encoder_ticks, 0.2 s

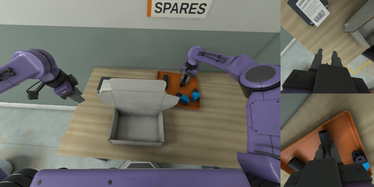R joints 104 26 41 53 -29 -78 68, 647 -306 26, 0 0 -100, -54 -84 0, 23. L joints 125 81 67 128 -44 -104 21, 406 276 181, 9 -15 -98, -85 -53 0, 30. Torso joints 697. Base. Head 0 54. Camera 123 0 602, 58 0 -81, 0 -100 0
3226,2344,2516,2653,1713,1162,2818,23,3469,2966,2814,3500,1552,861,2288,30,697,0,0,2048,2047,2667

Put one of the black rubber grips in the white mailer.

3285,2352,2510,2676,1741,1112,2841,0,3469,2967,2814,3501,1552,861,2288,30,697,0,0,2048,2047,2667
